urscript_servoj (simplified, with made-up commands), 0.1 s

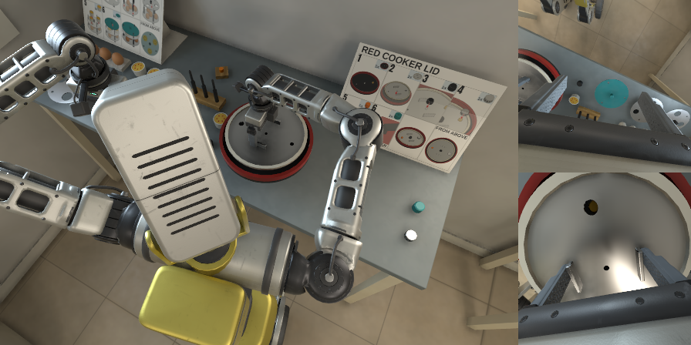R joints 105 6 -105 77 -73 80 -11, 468 19 141, 0 0 -100, 98 -20 0, 105. L joints 13 131 20 116 -38 97 -147, 270 301 366, 0 0 -100, 0 100 0, 110. Torso joints 429. Base. Camera -82 -144 957, 44 14 -89, 26 -96 -3
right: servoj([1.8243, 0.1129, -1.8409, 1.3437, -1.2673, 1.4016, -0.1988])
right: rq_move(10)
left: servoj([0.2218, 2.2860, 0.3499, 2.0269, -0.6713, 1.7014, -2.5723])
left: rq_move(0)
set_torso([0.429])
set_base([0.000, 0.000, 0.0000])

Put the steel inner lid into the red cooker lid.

right: servoj([1.8178, 0.1081, -1.8436, 1.3367, -1.2722, 1.3971, -0.1964])
right: rq_move(34)
left: servoj([0.2230, 2.2849, 0.3493, 2.0279, -0.6712, 1.7014, -2.5718])
set_base([0.000, 0.000, -0.0001])
